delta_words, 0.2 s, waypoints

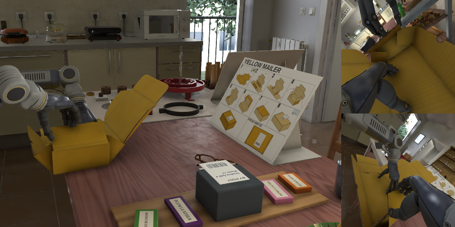R -308 345 959, 12 95 28, 37 -30 88, 54, tips 18 11 125, 21 82 125, 4 78 125, -13 79 122, -27 81 110. L -290 454 1098, 2 100 -2, -52 3 86, 95, tips 15 9 123, 21 -101 125, 4 -101 125, -13 -101 122, -28 -100 105. Base. Camera 1219, 0 30 96, 100 -1 0

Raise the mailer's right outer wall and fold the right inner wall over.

R left 6 down 7 near 4 cw 3 open 7t499497499i499501499m501506500r500504500l500504500 L left 4 down 12 away 1 tipaway 1 cw 1 tipleft 1 close 15t496494501i500500500m502512502r500500500l500499499 B500500500
